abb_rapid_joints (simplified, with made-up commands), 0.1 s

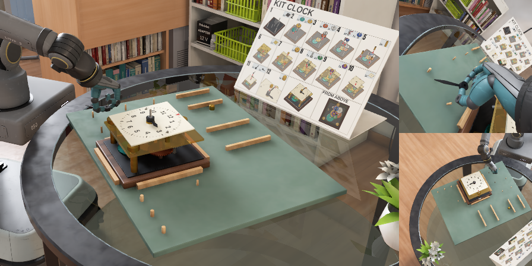R joints -89 -46 -97 110 -13 53 -70, 432 -70 62, 0 0 -100, 48 88 0, 7, tips 15 25 91, 15 51 92, 6 38 54. Torso joints 229. Base. Camera 1010 -1084 649, -27 83 -49, 95 33 3
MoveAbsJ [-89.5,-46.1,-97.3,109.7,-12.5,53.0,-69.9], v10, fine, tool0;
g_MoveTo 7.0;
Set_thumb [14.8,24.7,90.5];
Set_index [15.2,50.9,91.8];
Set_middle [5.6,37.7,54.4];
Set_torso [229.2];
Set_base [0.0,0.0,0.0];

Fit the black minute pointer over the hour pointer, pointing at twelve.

MoveAbsJ [-87.2,-41.0,-96.8,110.9,-9.8,46.6,-61.1], v300, fine, tool0;
g_MoveTo 0.0;
Set_thumb [14.9,28.4,89.2];
Set_index [15.9,47.8,90.4];
Set_middle [5.7,37.7,54.3];
